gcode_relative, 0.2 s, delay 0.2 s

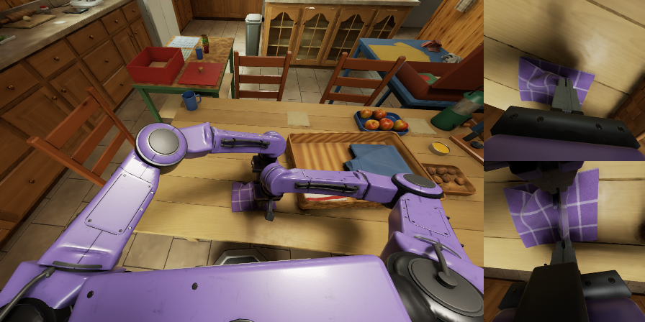R 348 -95 64, 5 11 -99, 3 -99 -11, 5. L 453 -101 70, -6 12 -99, 2 -99 -12, 2. Base. Camera 122 -5 685, 57 -4 -82, -6 -100 0

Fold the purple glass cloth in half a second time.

T1 G91 G1 X0.3 Y-4.7 Z-4.6 A0.3 B0.0 C-0.2 S3.3
T2 G91 G1 X1.1 Y-5.3 Z-5.5 A0.3 B0.0 C0.0 S1.5
